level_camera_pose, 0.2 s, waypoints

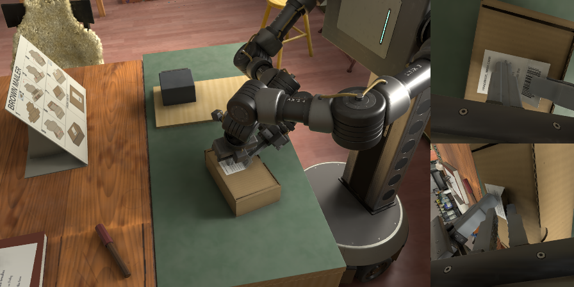R 56 824 827, -77 54 -33, 50 84 21, 14. L 7 831 810, -14 94 32, 91 0 40, 0. Base. Camera 1670, -3 69 73, 100 4 0
R514706457423554467550584521014 L502708452486594532591500540000 B500500500

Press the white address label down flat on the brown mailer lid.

R517704459423554467550584522020 L502708452486594532592500540000
